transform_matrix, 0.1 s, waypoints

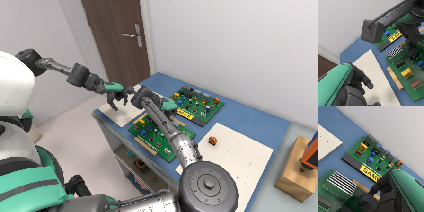R 567 -63 55, 4 1 -100, 100 0 4, 4, tips 15 34 124, 15 62 125, 7 45 63, -10 43 56, -22 42 51. L 456 103 116, -1 0 -100, -100 -1 1, 17, tips 15 -25 124, 15 -70 125, 7 -43 74, -10 -40 66, -21 -39 60. Base. Camera 216 -425 551, 51 57 -64, 69 -72 -10
right matrix: 0.004 0.999 0.040 0.567 1.000 -0.005 0.007 -0.063 0.007 0.040 -0.999 0.055; gripper: 0.004; thumb: 0.015 0.034 0.124; index: 0.015 0.062 0.125; middle: 0.007 0.045 0.063; ring: -0.010 0.043 0.056; little: -0.022 0.042 0.051
left matrix: 0.008 -1.000 -0.008 0.456 -1.000 -0.008 0.002 0.103 -0.002 0.008 -1.000 0.116; gripper: 0.017; thumb: 0.015 -0.025 0.124; index: 0.015 -0.070 0.125; middle: 0.007 -0.043 0.074; ring: -0.010 -0.040 0.066; little: -0.021 -0.039 0.060
base: 0.000 0.000 0.000

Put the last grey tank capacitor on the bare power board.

right matrix: 0.005 1.000 0.030 0.568 1.000 -0.005 0.010 -0.064 0.010 0.030 -0.999 0.050; gripper: 0.000; thumb: 0.016 0.046 0.121; index: 0.017 0.051 0.122; ring: -0.011 0.043 0.056
left matrix: 0.008 -1.000 -0.009 0.456 -1.000 -0.008 0.002 0.103 -0.002 0.009 -1.000 0.116; index: 0.016 -0.069 0.125; middle: 0.007 -0.044 0.074; little: -0.021 -0.039 0.059
